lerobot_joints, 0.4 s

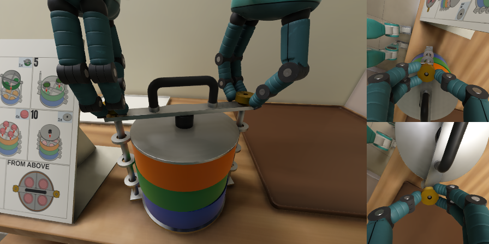R joints 86 50 -61 114 90 -96 53, 398 -94 191, 4 2 -100, 88 48 4, 17, tips 0 -17 145, 12 16 146, -12 18 146. L joints 127 50 -112 115 -63 59 82, 375 83 191, -4 -1 -100, 99 14 -4, 17, tips 0 17 145, 12 -18 146, -12 -15 145. Torso joints 481. Base. Head -1 30. Camera 199 -1 260, 87 -1 -50, -1 -100 0
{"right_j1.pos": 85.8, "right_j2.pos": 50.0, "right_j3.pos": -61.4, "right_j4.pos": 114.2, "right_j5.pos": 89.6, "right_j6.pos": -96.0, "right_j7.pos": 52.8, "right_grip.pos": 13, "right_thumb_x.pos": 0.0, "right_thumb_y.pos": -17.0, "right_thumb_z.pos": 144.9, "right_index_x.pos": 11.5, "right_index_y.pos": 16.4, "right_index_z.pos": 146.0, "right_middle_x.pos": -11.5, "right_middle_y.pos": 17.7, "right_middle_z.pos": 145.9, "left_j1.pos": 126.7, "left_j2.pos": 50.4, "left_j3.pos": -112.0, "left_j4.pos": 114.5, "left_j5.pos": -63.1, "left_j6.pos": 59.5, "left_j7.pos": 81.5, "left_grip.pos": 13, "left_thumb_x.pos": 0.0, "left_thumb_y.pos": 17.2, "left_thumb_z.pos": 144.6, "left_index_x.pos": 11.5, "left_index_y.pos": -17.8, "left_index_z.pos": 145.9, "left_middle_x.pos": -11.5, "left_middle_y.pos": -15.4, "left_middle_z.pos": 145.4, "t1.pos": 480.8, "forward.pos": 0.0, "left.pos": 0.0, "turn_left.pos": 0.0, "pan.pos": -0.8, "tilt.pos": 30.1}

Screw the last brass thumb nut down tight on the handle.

{"right_j1.pos": 85.8, "right_j2.pos": 50.0, "right_j3.pos": -61.4, "right_j4.pos": 114.1, "right_j5.pos": 89.7, "right_j6.pos": -96.1, "right_j7.pos": 55.9, "right_grip.pos": 2, "right_thumb_x.pos": 0.0, "right_thumb_y.pos": 2.7, "right_thumb_z.pos": 136.1, "right_index_x.pos": 11.5, "right_index_y.pos": 1.5, "right_index_z.pos": 140.1, "right_middle_x.pos": -11.5, "right_middle_y.pos": 2.3, "right_middle_z.pos": 140.0, "left_j1.pos": 126.1, "left_j2.pos": 50.6, "left_j3.pos": -111.2, "left_j4.pos": 114.6, "left_j5.pos": -63.6, "left_j6.pos": 60.2, "left_j7.pos": 77.3, "left_grip.pos": 1, "left_thumb_x.pos": 0.0, "left_thumb_y.pos": -2.0, "left_thumb_z.pos": 136.4, "left_index_x.pos": 11.5, "left_index_y.pos": -1.8, "left_index_z.pos": 139.9, "left_middle_x.pos": -11.5, "left_middle_y.pos": -3.2, "left_middle_z.pos": 140.4, "t1.pos": 480.9, "forward.pos": 0.0, "left.pos": 0.0, "turn_left.pos": 0.0, "pan.pos": -0.8, "tilt.pos": 30.1}
